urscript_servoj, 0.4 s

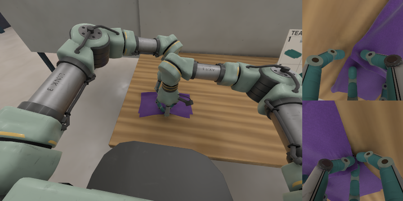R joints 87 15 -90 102 -128 110 107, 451 -8 814, 0 0 -100, -57 82 0, 7, tips 0 -4 143, 15 8 146, -8 11 142. L joints 101 6 -111 69 -100 89 -80, 572 7 824, 1 0 -100, -40 -92 -1, 36, tips 0 26 146, 22 -13 147, -22 -13 147. Torso joints 245. Base. Head 9 49. Camera 104 11 1278, 65 10 -75, 15 -99 0
servoj([1.5224, 0.2644, -1.5642, 1.7784, -2.2413, 1.9198, 1.8589]) # right
rq_move(243) # right
set_thumb([0.000, -0.004, 0.143]) # right
set_index([0.015, 0.008, 0.146]) # right
set_middle([-0.008, 0.011, 0.142]) # right
servoj([1.7543, 0.0992, -1.9460, 1.2110, -1.7384, 1.5554, -1.3967]) # left
rq_move(191) # left
set_thumb([0.000, 0.026, 0.146]) # left
set_index([0.022, -0.013, 0.147]) # left
set_middle([-0.022, -0.013, 0.147]) # left
set_torso([0.245])
set_base([0.000, 0.000, 0.0000])
set_head([0.1493, 0.8492])

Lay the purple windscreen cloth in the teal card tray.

servoj([1.5202, 0.2647, -1.5659, 1.7785, -2.2442, 1.9176, 1.8601]) # right
rq_move(255) # right
set_thumb([0.000, 0.008, 0.136]) # right
set_middle([0.000, -0.001, 0.136]) # right
servoj([1.7365, 0.0988, -1.9504, 1.2109, -1.7474, 1.5379, -1.3837]) # left
rq_move(190) # left
set_index([0.023, -0.013, 0.147]) # left
set_middle([-0.023, -0.013, 0.147]) # left
set_head([0.1522, 0.8499])
